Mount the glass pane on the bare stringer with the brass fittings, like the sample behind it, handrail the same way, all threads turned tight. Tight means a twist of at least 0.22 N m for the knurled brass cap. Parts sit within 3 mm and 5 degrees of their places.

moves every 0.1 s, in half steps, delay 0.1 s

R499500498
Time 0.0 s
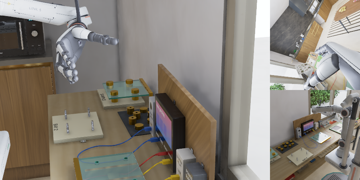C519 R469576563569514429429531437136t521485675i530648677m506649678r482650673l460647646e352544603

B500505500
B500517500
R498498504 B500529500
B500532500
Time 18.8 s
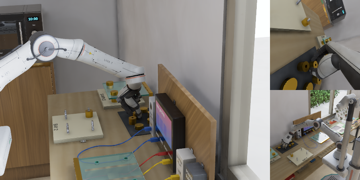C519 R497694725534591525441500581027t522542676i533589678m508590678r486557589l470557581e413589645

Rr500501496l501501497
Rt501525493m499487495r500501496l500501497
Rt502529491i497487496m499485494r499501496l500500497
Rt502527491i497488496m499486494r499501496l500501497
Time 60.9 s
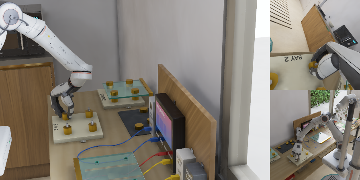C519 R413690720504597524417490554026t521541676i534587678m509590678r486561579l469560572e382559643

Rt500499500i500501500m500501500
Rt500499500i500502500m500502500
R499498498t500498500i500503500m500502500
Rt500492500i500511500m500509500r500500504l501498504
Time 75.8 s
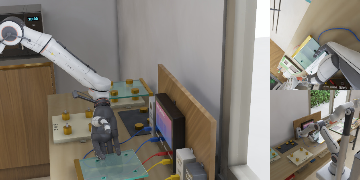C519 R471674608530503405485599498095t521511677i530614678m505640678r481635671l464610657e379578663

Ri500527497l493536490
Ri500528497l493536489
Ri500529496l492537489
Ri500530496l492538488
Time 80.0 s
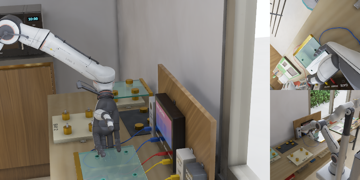C519 R473669606529514405476597507103t521511677i530623679m505646676r481640670l465614657e378576661

R498494501i497532492
Rl488537486
hold
Ri497532492
Rl487538486
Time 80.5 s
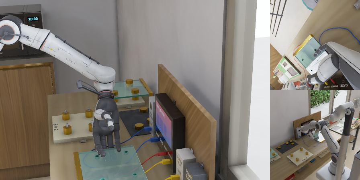C519 R473669606529514405476597507102t521510677i530622678m505645676r481640670l465614657e378576661

hold
Ri497533493
hold
Rm504447493
Ri497534493
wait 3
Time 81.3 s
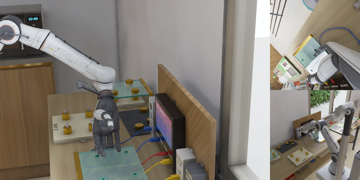C519 R473669606529514405476597507102t521510677i530622678m505645676r481640670l465614656e378576661

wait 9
Rl487537487
hold
hold
Rl486537487
hold
hold
hold
hold
Ri497532493
hold
hold
hold
hold
hold
hold
Rl487537487
hold
hold
hold
Rl488537487
hold
Ri496532493
hold
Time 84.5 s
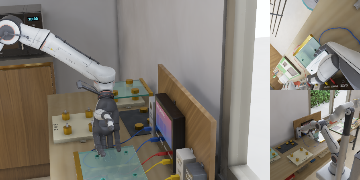C519 R473669606529514405476597507102t521510677i530622678m505646676r481640670l465615657e378576661

Rl489537486
hold
hold
hold
hold
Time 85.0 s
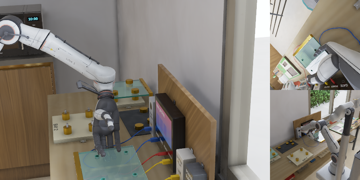C519 R473669606529514405476597507102t521510677i530622678m505645676r481640670l465614656e378576661

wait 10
Ri496531493
hold
hold
hold
hold
hold
R498468501491500501500
R499444503489500502500
R498430504489494502500
R492438505490486504500
R488444507491476501500
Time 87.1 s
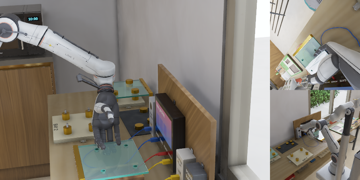C519 R473659606532511406475597503102t521510677i530622678m505646676r481640670l464614656e373571661

R484454508493470500500
R480466510496468500500i495532493
R478474509497468502500
R478476509494468501500
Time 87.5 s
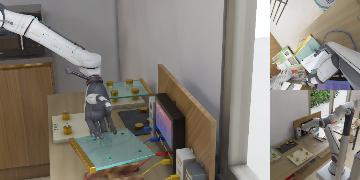C519 R471651609553511416476597497102t521510677i530622678m505646676r481640670l464614656e359559660

R476476508494468501500
R476478508496470500500
R475480506496470500500
R477480505494468499500
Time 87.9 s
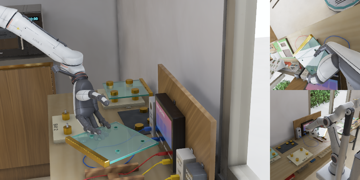C519 R468647611572511432477597491102t521510677i530622678m505646676r481640670l464614656e344551658

R477478505494468499500
R475478506494470499500
R476480508494470499500
R478482507494468499500
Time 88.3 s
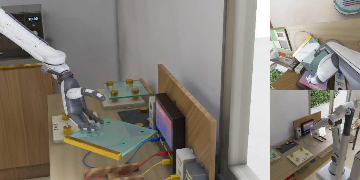C519 R464644614587510452480597486102t521510677i530622678m505646676r481640670l464614656e330546656

R478482507494468499500
R478482509494468499500
R477484512493468497500l489537487
R480484513495468496500
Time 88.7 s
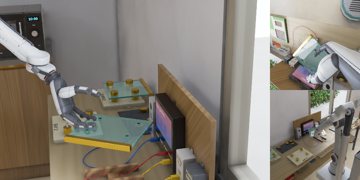C519 R460642617597511476485597481102t521510677i530622678m505646676r481640670l464614656e320544656

R481484514496470498500
R482482516496470498500
R482480521496468498500
R486476523495468496500
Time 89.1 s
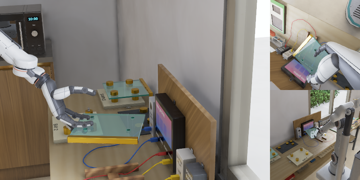C519 R456643622599511501490597478102t521510677i530622678m505646676r481640670l464614656e314544656

R488478526497468495500
R489484528496468493500
R490488530496466493500
R491492531497466492500
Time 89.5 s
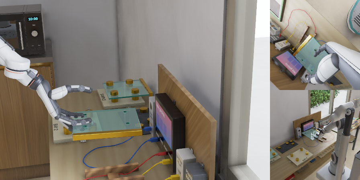C519 R453643629596511526495597476102t521510677i530622678m505646676r481640670l464614656e314544656

R490498532497468492500
R489502535499468494500
R489502535499468494500
R490502537500468493500
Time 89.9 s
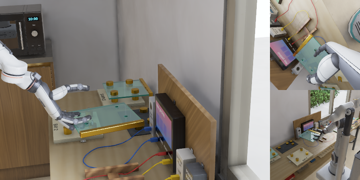C519 R450645638586511549501597475102t521510677i530622678m505646676r481640670l464614656e317544654

R490504537500468493500
R488506538500466493500
R491504539500466493500
R489506540501466494500
